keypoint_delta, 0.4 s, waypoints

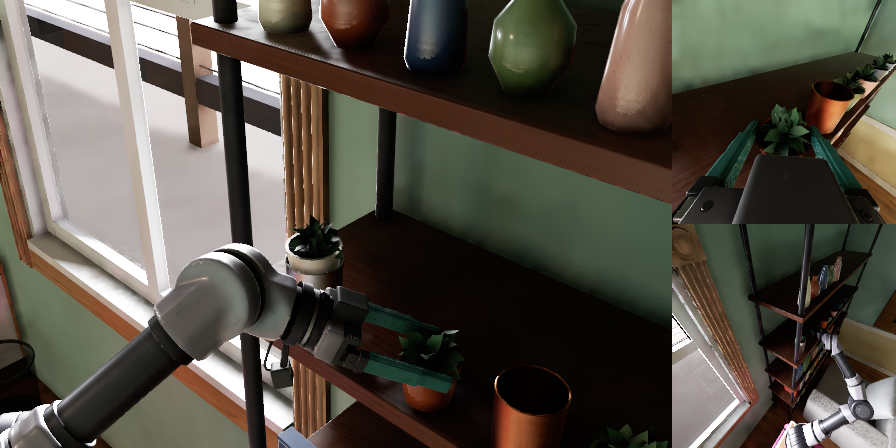R 109 557 658, 92 39 2, 3 0 -100, 73. Camera 2135, 0 50 86, 100 0 0

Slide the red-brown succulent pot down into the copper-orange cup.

R500490500500501490499501510
